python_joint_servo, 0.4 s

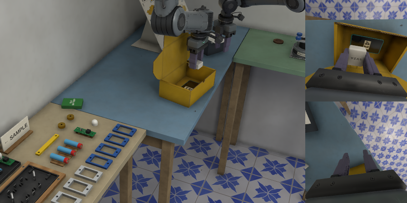R joints 12 17 -28 75 -62 -67 -32, 400 -170 130, 0 0 -100, -89 -46 0, 40. L joints -6 -3 -44 81 31 -77 56, 288 -8 117, 0 0 -100, -67 74 0, 41. Torso joints 774. Base. Camera -1153 559 913, 81 -22 -54, -23 -97 4
right.servo_j([0.211, 0.295, -0.487, 1.316, -1.078, -1.165, -0.560])
right.gripper.move(0.040)
left.servo_j([-0.111, -0.058, -0.769, 1.412, 0.537, -1.341, 0.978])
left.gripper.move(0.041)
torso.move(0.774)
base.move(0.000, 0.000, 0.000)

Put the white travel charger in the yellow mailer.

right.servo_j([0.211, 0.296, -0.489, 1.315, -1.076, -1.164, -0.561])
left.servo_j([-0.080, -0.163, -0.627, 1.103, 0.400, -1.103, 1.003])
left.gripper.move(0.033)
